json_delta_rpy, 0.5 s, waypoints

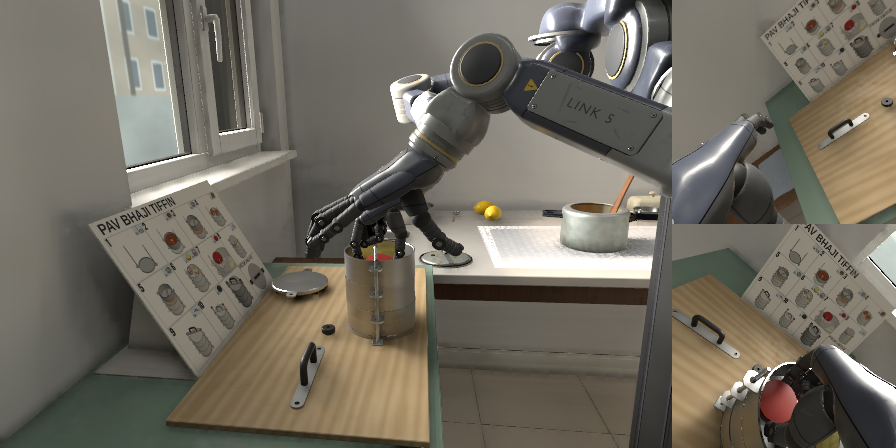R 433 31 153, 1 0 -100, 100 1 1, 31, tips 14 15 125, 14 76 125, 6 45 63, -10 43 56, -22 42 51. L 399 291 243, 0 -1 -100, -100 0 0, 96, tips 16 37 106, 21 -130 107, 4 -130 108, -12 -131 104, -30 -123 86. Base. Camera 354 830 429, 18 -95 -25, -98 -18 -5

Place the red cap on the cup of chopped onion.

{"right": {"position": {"x": 0.0, "y": 0.0, "z": -14.0}, "rotation": {"roll": -0.8, "pitch": -0.2, "yaw": -0.2}, "grip": 0.11, "thumb": {"thumb_x": 3.5, "thumb_y": 33.4, "thumb_z": -8.2}, "index": {"index_x": 4.7, "index_y": -31.9, "index_z": -8.9}, "middle": {"middle_x": 0.0, "middle_y": 0.0, "middle_z": -0.1}, "ring": {"ring_x": -0.1, "ring_y": 0.2, "ring_z": -0.2}, "little": {"little_x": 0.9, "little_y": -0.6, "little_z": 1.2}}, "left": {"position": {"x": 0.7, "y": -0.8, "z": 0.2}, "rotation": {"roll": 0.1, "pitch": -0.1, "yaw": -0.1}, "thumb": {"thumb_x": -0.1, "thumb_y": 0.1, "thumb_z": -0.1}, "index": {"index_x": 0.0, "index_y": 0.0, "index_z": -0.1}, "middle": {"middle_x": 0.0, "middle_y": -0.7, "middle_z": -0.4}, "ring": {"ring_x": 0.1, "ring_y": 0.0, "ring_z": -0.1}, "little": {"little_x": -0.5, "little_y": -1.7, "little_z": -2.3}}, "base": {"forward": 0.1, "left": -0.1, "turn_left": 0.0}}
